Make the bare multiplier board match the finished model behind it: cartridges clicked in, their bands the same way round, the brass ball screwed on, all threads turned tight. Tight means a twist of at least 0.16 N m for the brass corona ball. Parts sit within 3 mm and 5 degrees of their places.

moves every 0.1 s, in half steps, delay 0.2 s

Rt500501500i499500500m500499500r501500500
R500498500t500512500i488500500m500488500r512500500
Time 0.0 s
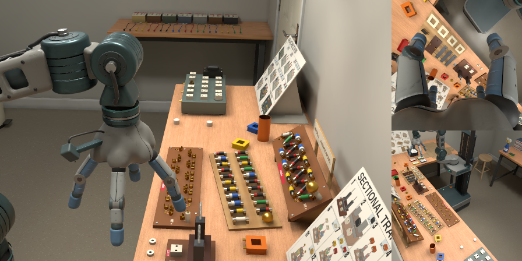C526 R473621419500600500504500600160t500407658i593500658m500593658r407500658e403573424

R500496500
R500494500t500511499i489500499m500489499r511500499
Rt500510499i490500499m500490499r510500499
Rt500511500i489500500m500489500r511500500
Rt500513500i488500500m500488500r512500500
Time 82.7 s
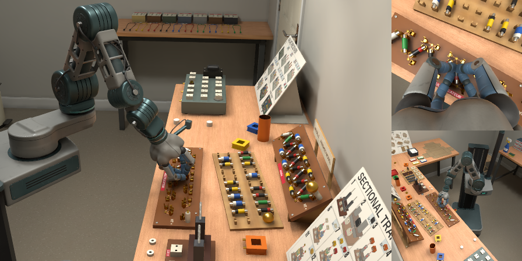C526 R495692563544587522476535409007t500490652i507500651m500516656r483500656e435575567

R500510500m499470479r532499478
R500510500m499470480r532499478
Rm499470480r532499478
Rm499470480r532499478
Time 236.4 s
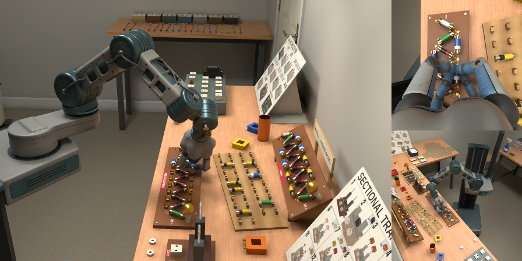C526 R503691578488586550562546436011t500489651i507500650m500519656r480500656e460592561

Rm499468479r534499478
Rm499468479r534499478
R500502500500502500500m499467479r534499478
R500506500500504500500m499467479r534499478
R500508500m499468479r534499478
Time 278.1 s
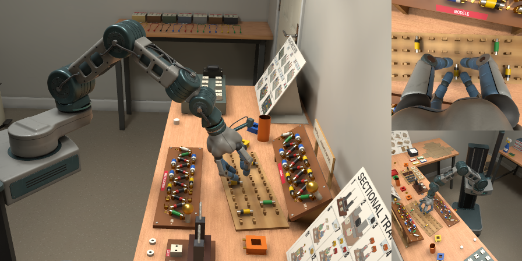C526 R538688557544589505445531422031t500475658i525500657m500525657r475500657e453589574

hold
R501514498
R503528500
R503530500
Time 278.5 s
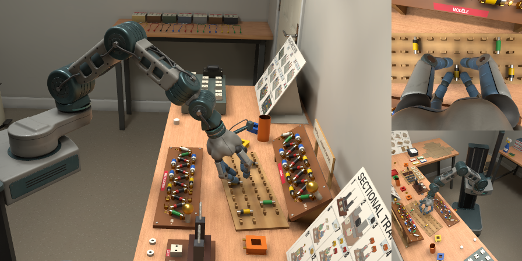C526 R539689557545589505445532423031t500475658i525500657m500525657r475500657e454589574

R502524501
R500514500
hold
hold
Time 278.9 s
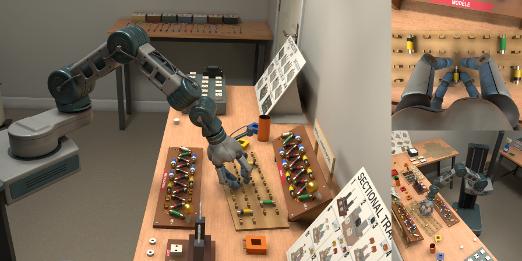C526 R539694557545589505445532423031t500475658i525500657m500525657r475500657e456592573

Rt500505500i495500500m500497501r503500501
hold
Rt500505500i495500500m500497501r503500501
Rt500506500i495500500
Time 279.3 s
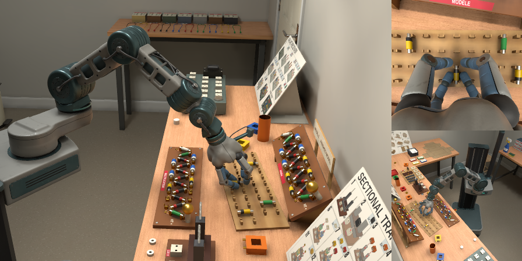C526 R539695557545589505445532423028t500476658i524500657m500523657r477500657e456592573

Rt500501499i499500499m500499499r501500499
Rt500506496i491500495m500490495r510500495
R499504502t500512492i480500488m500478488r522500488
Rt500520488i470500480m500468479r532500479
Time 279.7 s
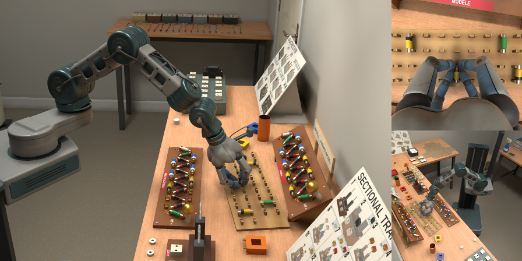C526 R539695557545589505445532423019t500483658i518500657m500521657r479500657e456592573

Rt500516490i474500482m500467478r533500478
Ri478500484
Rm500469479
R500490500
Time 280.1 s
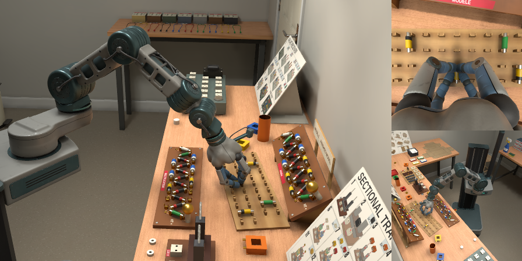C526 R539695557545589505445532423008t500490652i508500651m500517656r482500656e456592573

R500478500
R502468501
R500466500
R500476500
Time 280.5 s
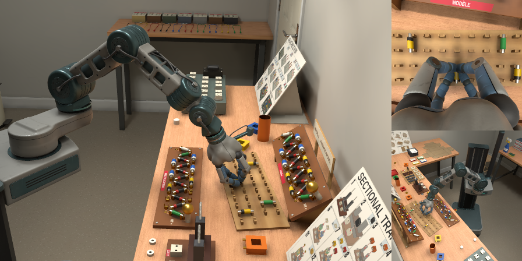C526 R539693557545589505445532423008t500490652i508500651m500517656r482500656e455591573

hold
hold
hold
R500484500500506503500
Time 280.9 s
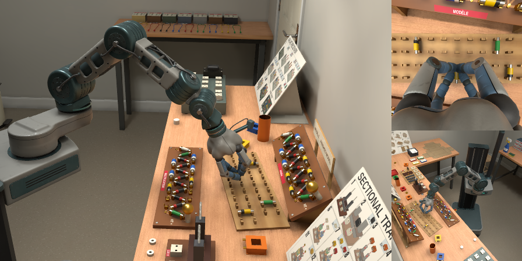C526 R539688557545589505445532423008t500490652i508500651m500517656r482500656e454589574

R495466496502514507500
R477450487503534512500
R456446475502556520500
R440456470501574524500
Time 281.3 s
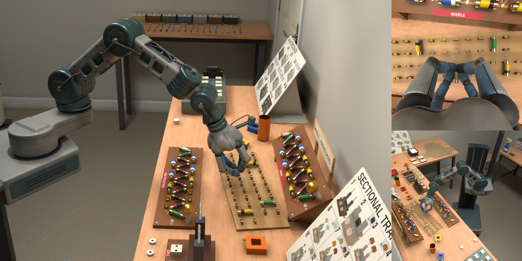C526 R538683557542591502438531428008t500490652i508500651m500517656r482500656e453587575

R432472464499584524500
R430488460494590521500
R430498460488590516500
R429508461480590512500e511520531
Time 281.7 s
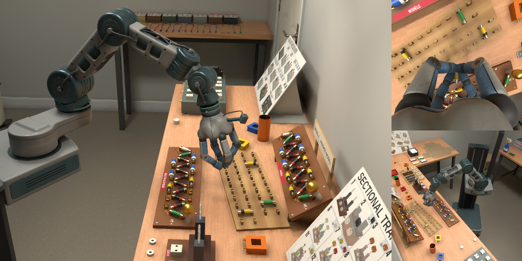C526 R524675549524596484406519473008t500490652i508500651m500517656r482500656e448581581

R432518464477588510500
R438530469475580503500
R448540472474568500500e527556521
R463548479477554500500e523588523
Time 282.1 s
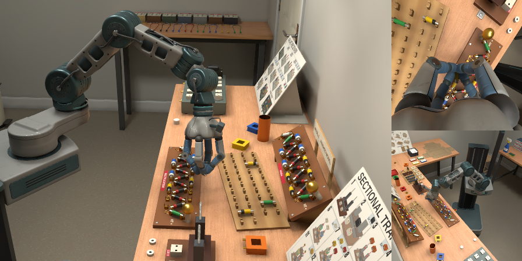C526 R509678541500593464407513534008t500490652i508500651m500517656r482500656e450584586

R476552489480540499500e516610525
R485546493484526500500e512594520
R491534498490516500500e511560511
R498522499493508499500e507532508
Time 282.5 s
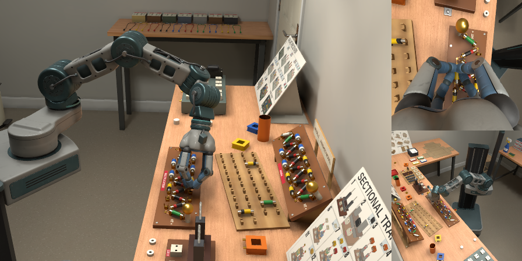C526 R502687536486587453425521562008t500490652i508500651m500517656r482500656e454600590

R500512500e505514504
R500506500
hold
hold
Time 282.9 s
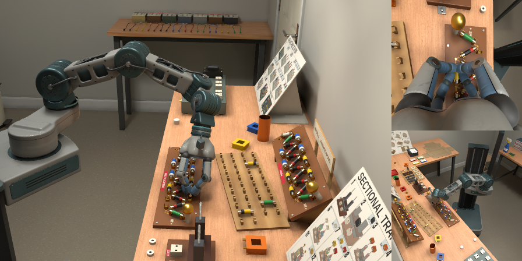C526 R501691536483585451428524565008t500490652i508500651m500517656r482500656e456609592

hold
R499502502
R498506503
R499508502
R500508500e496510502
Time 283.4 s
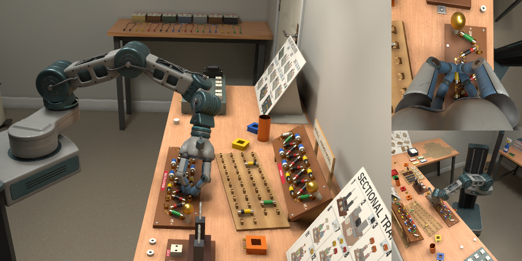C526 R501692536484585451428524565008t500490652i508500651m500517656r482500656e456609592

R500508500e496512502
R500508500501498498500e498510499
R500508500
hold
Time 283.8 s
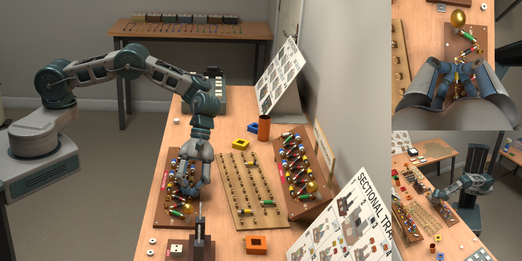C526 R501693536484585451428524565008t500490652i508500651m500517656r482500656e456611592

hold
R500500500
R500494500e499504502
R500490500i479500485e502506501
Re498508503
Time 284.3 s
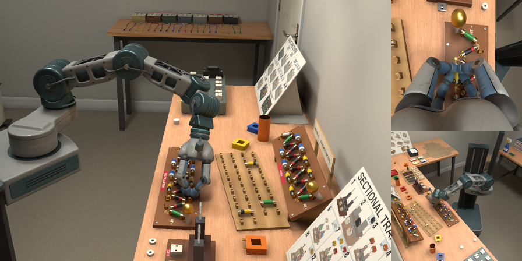C526 R501693536485586451428524565008t500490652i508500651m500517656r482500656e455611592

R499496502500500500500
R499504502e504514501
R500506500e502516501
R500506500e502518501
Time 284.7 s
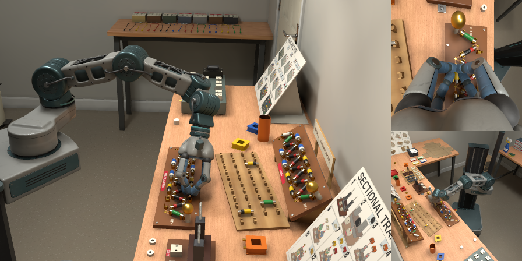C526 R501692537484586451428524565008t500490652i508500651m500517656r482500656e454612593

R500508500e502516501
R500510500e502516501
R500508500
hold
